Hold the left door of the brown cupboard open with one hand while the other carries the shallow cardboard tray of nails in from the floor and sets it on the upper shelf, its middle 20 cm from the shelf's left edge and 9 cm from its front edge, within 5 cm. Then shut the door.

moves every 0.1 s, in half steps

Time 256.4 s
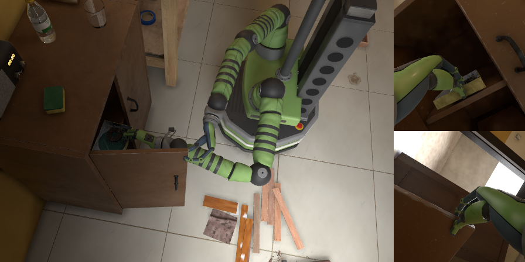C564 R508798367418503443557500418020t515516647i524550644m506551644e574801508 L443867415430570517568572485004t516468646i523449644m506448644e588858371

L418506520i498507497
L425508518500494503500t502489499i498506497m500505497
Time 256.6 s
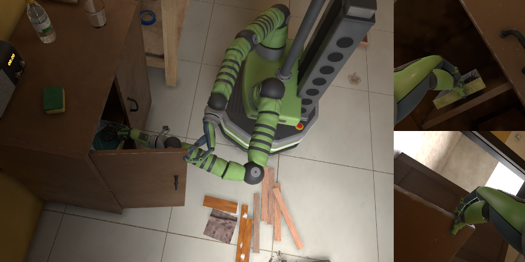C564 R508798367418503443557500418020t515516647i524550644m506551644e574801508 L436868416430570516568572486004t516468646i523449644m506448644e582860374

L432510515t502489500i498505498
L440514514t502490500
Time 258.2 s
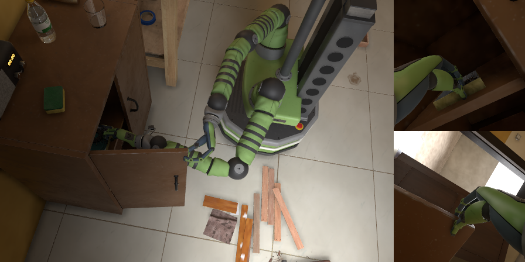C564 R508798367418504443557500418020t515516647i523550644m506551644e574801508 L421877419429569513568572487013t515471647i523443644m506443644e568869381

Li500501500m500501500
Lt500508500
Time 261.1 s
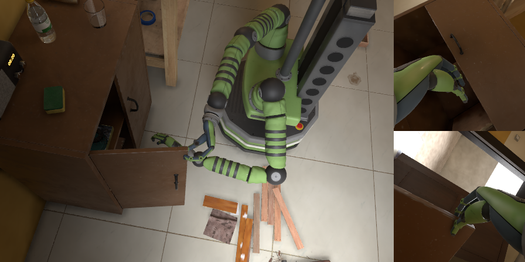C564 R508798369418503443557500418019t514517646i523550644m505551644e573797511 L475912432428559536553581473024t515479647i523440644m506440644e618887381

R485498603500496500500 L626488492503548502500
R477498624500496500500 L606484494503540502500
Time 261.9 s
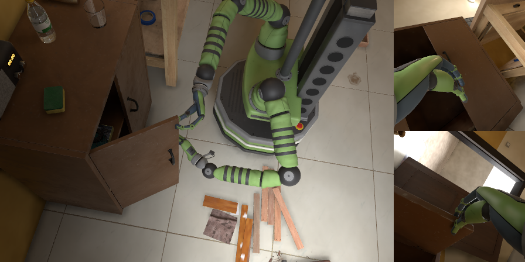C564 R498798403421503439561499421019t514519647i523552645m506553644e558779546 L496910432439557554543582462024t515479647i523440644m506440644e628873376

R424498610502498501500e421546614
R416500607500498500500t502514501m500493497e414574610
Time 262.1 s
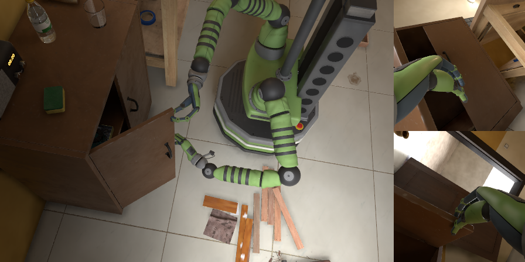C564 R493798411421503438562500421020t514518647i523552645m506553644e552781554 L496910432439557555542582462024t515479647i523440644m506440644e628872375

R410500602500498500500
R401500597500498500500 L500498500
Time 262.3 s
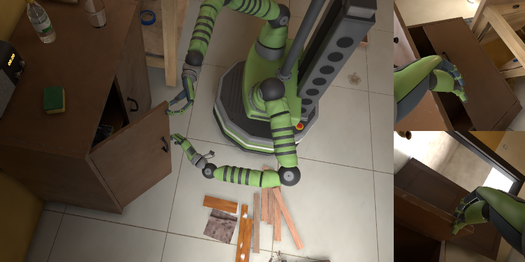C564 R488798418422503437563500422021t514516647i523551644m506552644e545787563 L496910432439557555542582462024t515479647i523440644m506440644e628872375

R397498592
R396498584500500500500t502518500
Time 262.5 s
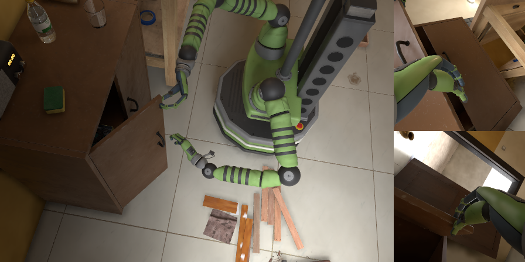C564 R483798423423503436564500423021t514515647i523551644m506552644e538798569 L496910432439557555542582462024t515479647i523440644m506440644e628872375

R402498573t502514500i498491496m500496498
R418500555t500505500i499497499m500499499
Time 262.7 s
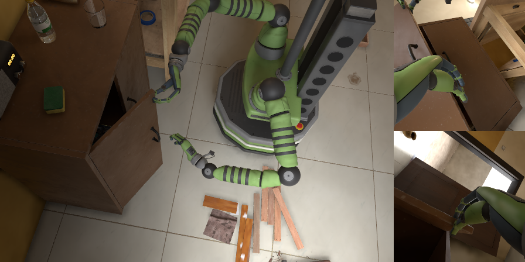C564 R474798430423504436564500423022t515514647i523551644m506552644e534809573 L496910432439557555542582462024t515479647i523440644m506440644e628872375

R436500539500500500500t499501500i500501500m500501500
R459500524t499500500i500502500m500501500
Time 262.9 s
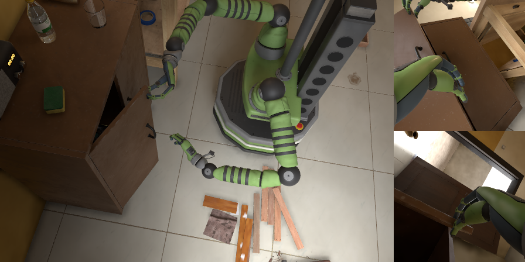C564 R469798434423503436564500423024t515513646i523552644m506552643e532814574 L496910432439557555542582462024t515479647i523440644m506440644e628872375

Rt500499500i500502500m500502500
R489500504t500499500i500502500m500503500
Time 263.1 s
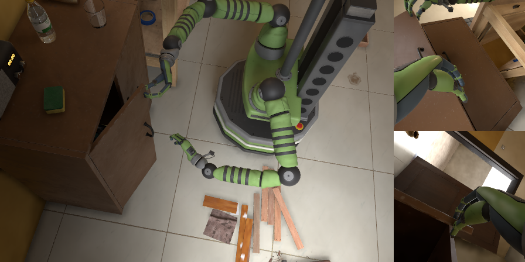C564 R466797435423503436564500423026t514512646i523553644m506553644e532817573 L496910432439557555542582462024t515479647i523440644m506440644e628872375

Rt500495500i500507500m500508500
Rt500488499i500519499m500518500
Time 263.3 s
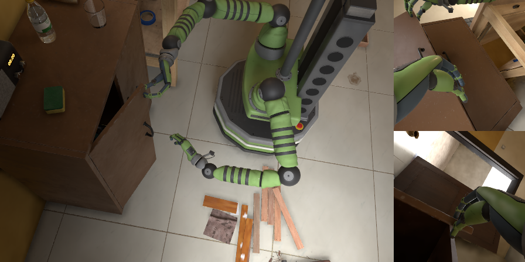C564 R466797435423503436564500423030t514511646i523555644m506556644e532817573 L496910432439557555542582462024t515479647i523440644m506440644e628872375

Rt500486498i500519500m500517500
Rt500493499i500513500
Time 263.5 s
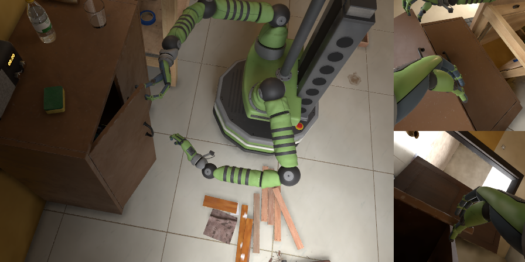C564 R466798435423504436564500423053t514502646i523570644m506569644e532817573 L496910432439557555542582462024t515479647i523440644m506440644e628872375

Rt501500500i500504500
Rt501504500
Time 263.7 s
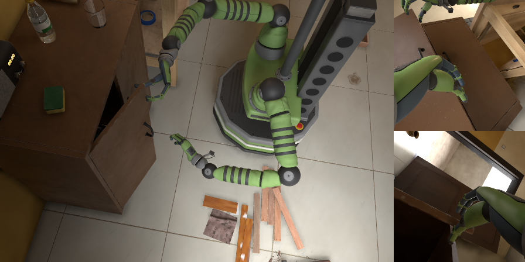C564 R466798435423504436564500423059t514500645i523574644m506573644e532817573 L496910432439557555542582462024t515479647i523440644m506440644e628872375

R500498500t500505500
Rt500505500
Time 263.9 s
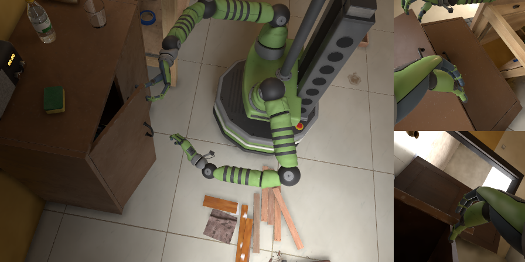C564 R466798435423504436564500423055t515503645i523573644m506573644e532817573 L496910432439557555542582462024t515479647i523440644m506440644e628872375

Rt500504500
Rt500503500
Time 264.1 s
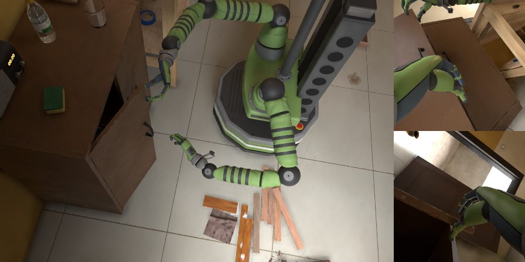C564 R465798435423504436564500423052t515507646i523573644m506573644e532817572 L496910432439557555542582462024t515479647i523440644m506440644e628872375

hold
hold
hold
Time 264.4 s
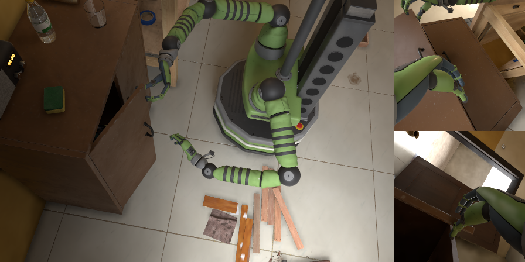C564 R465798435423504436564500423049t515509646i523573644m506573644e532817572 L496910432439557555542582462024t515479647i523440644m506440644e628872375

R515498514t500494499i500505500m500505500 L498498493500494500500
R529496528t500488498i500511500m500511500 L495498483500486500500
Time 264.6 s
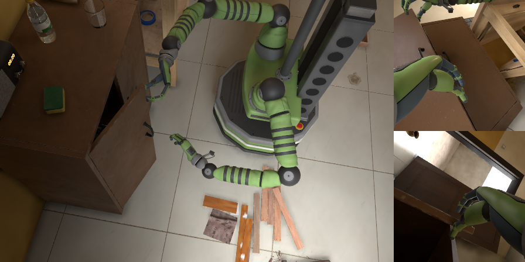C564 R466798435423504436564500423051t515508646i523574644m506574644e532817573 L496910432439557555543582462024t515479647i523440644m506440644e628872375

R549496541t500483497i500515500m500516500 L489498469500474500500
R565496546t500484497i500515500m500515500 L486496456500464500500
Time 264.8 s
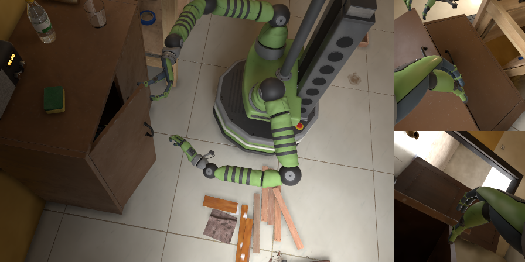C564 R469798439423503436564500423075t515496644i523586644m506587644e532815577 L495910430435557550545582465024t515479647i523440644m506440644e629874376

R582498539t500489498 L479496446500454500500
R586500529500500500500 L471496439500450500500
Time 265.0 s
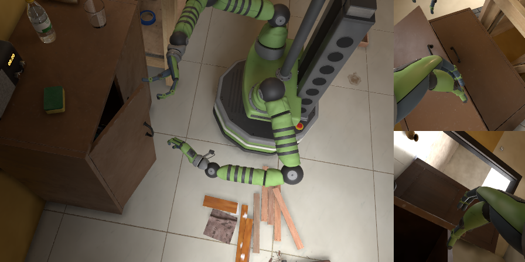C564 R475797441423503436564500423088t515489643i523593644m506593644e533809583 L493910425430557543549582470024t515479647i523440644m506440644e633877378

R580502517 L461498439500448500500
R568502507 L450498441499448502500
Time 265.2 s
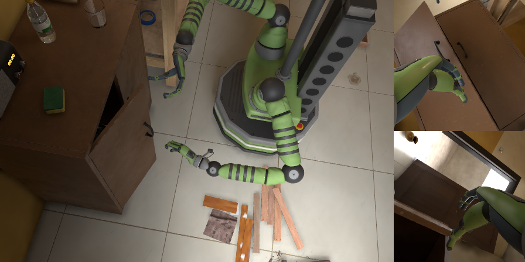C564 R481798443423503436564500423090t515489643i523593644m506593644e537799587 L490910420425557533553582477024t515479647i523440644m506440644e636881382

R546500503 L437498448499450502500
L425498456499454502500
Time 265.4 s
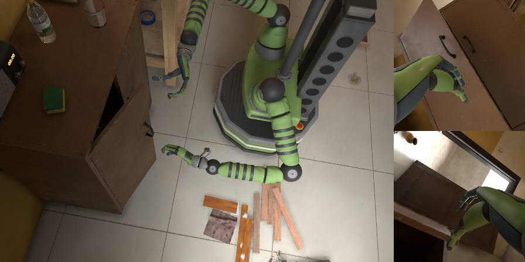C564 R485798443423503436564500423090t515489643i523593644m506593644e541791588 L485910415421557523555582484024t515479647i523440644m506440644e636888385

L417498470500462500500
L414498481500470500500
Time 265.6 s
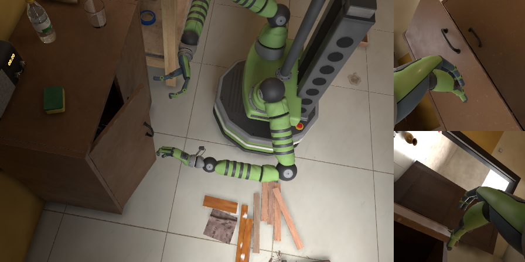C564 R485798443423503436564500423090t515489643i523593644m506593644e542789588 L478910412419557516556582489024t515479647i523440644m506440644e632894388

R503498502 L413496491500480500500
L416496497500486500500
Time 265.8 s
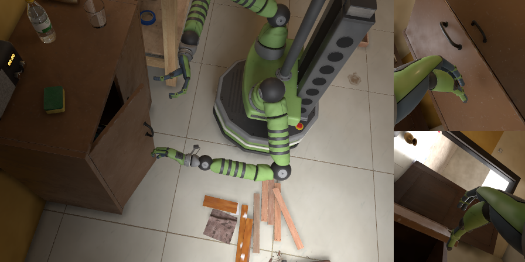C564 R486798443423504436564500423090t515489643i523593644m506593644e542789588 L472910411419557511557582492024t515479647i523440644m506440644e627899390

L419496503500490500500
L424496506499492502500
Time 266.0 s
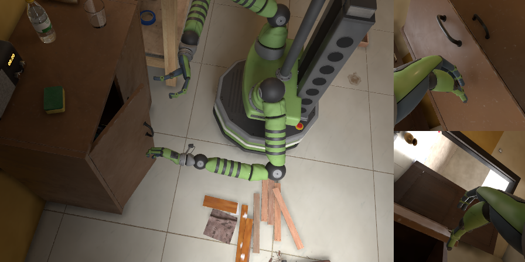C564 R486798443423504436564500423090t515489643i523593644m506593644e542789588 L466910411419557510557582494024t515479647i523440644m506440644e621901391

L428496507499494502500
L431498510
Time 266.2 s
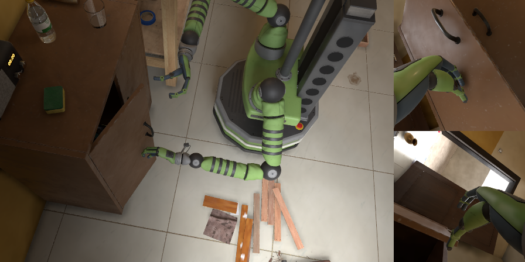C564 R486798443423504436564500423090t515489643i523593644m506593644e542789588 L460910412418557508557582494024t515479647i523440643m506440644e615902392

L436496511
L437498512500498500500
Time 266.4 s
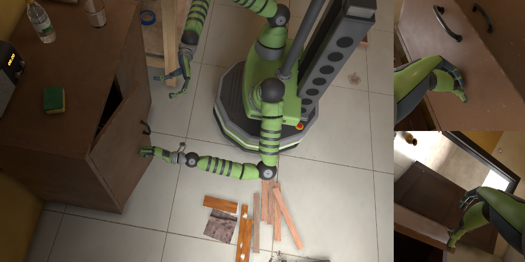C564 R486798443423504436564500423090t515489643i523593644m506593644e542789588 L455910412418557508557582495024t515479647i523440644m506440644e610903392

L444496510
L447496509
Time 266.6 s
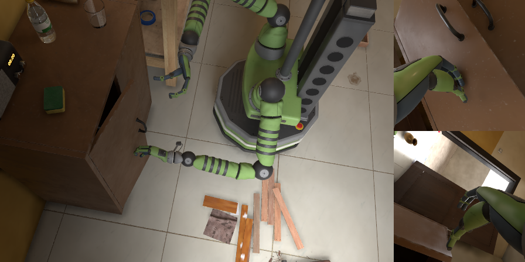C564 R485798443423504436564500423090t515489643i523593644m506593644e542789588 L451910413418557508557582495024t515479647i523440644m506440644e606904392

L453496509
L454498510
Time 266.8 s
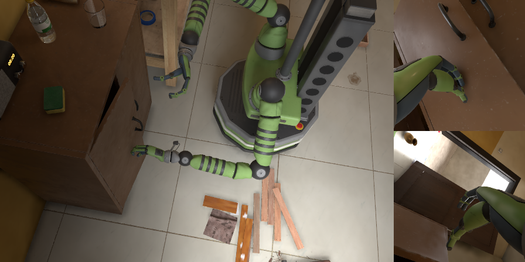C564 R486798443423504436564500423090t515489643i523593644m506593644e542789588 L447910414418557508557582495024t515479647i523440644m506440644e602904393

L455498508
L455496508e455508515
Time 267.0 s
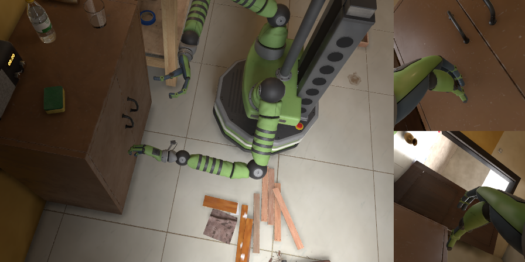C564 R486798443423504436564500423090t515489643i523593644m506593644e542789588 L445910414418557508557582495024t515479647i523440644m506440644e598904393

L458496508e458508515
L465496506e465506513
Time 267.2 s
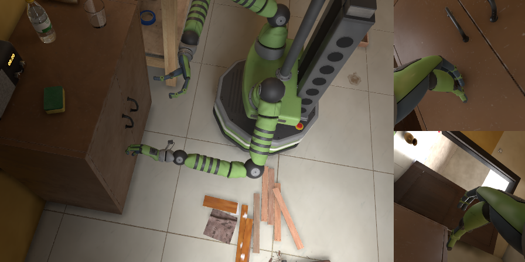C564 R486798443423504436564500423090t515489643i523593644m506593644e542789588 L441910415418557508557582495024t515479647i523440644m506440644e595904394

L489496504e488504506
L518498496t500503500i500497500m500497500e517502498
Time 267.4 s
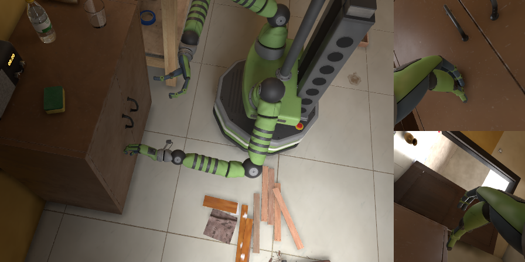C564 R486798443423504436564500423090t515489643i523593644m506593644e542789588 L439910415418557507557582495024t515479647i523440644m506440643e593905395

L552498492t500509500i500491500m500490500
L577498486t500513499i500487500m500487500
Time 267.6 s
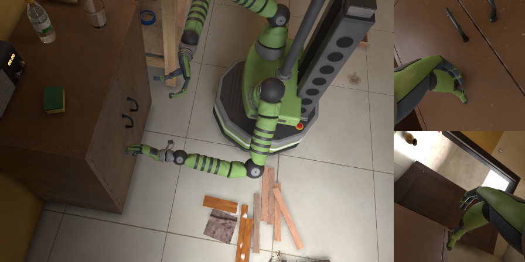C564 R486798443423504436564500423090t515489643i523593644m506593644e542789588 L442910415418557507557582495030t515482647i523437644m506436644e595905395

L592496483
L596498484
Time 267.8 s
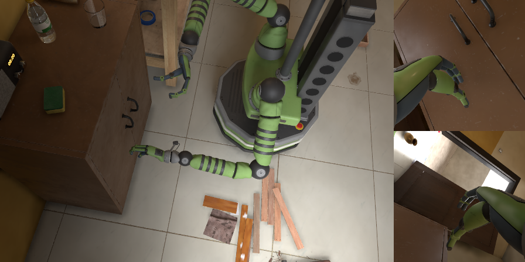C564 R486798443423504436564500423090t515489643i523593644m506593644e542789588 L450910413418557507557582495048t515490646i523427644m506427644e602905394

L584498487
L566498491500500500500
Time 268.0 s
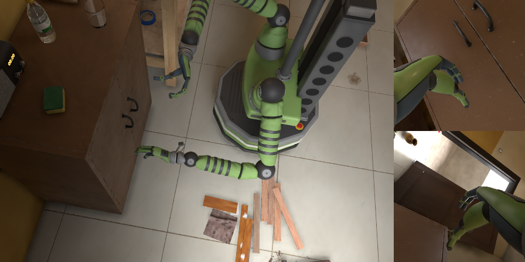C564 R486798443423504436564500423090t515489643i523593644m506593644e542789588 L456910412418557507557582495049t515491646i523427644m506427644e609904393

L542498495
hold
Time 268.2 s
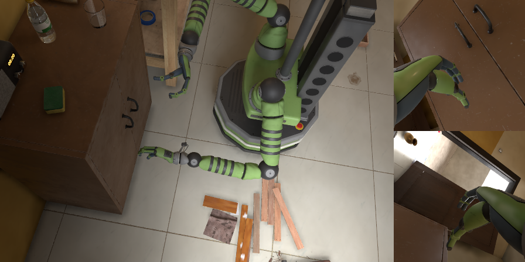C564 R486798443423504436564500423090t515489643i523593644m506593644e542789588 L459910411418557507557582495049t515491646i523426644m506427644e613904393

hold
hold
